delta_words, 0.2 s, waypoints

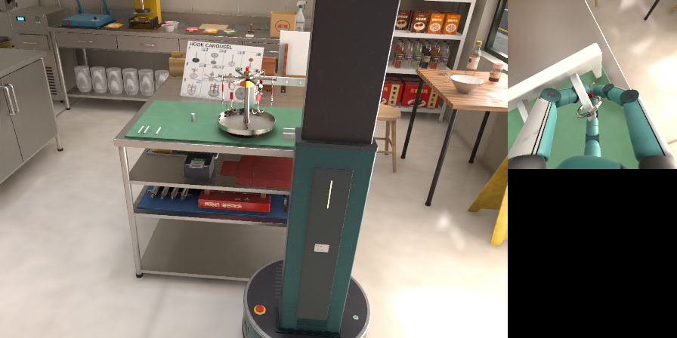R 386 643 1903, 17 86 48, 51 33 -79, 7, tips 0 -14 151, 9 5 150, -9 5 150. Base. Camera 1558, 2 49 87, 100 -4 0

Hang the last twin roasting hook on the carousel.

R right 0 close 7t500505498i495497497m505497498 B500500500
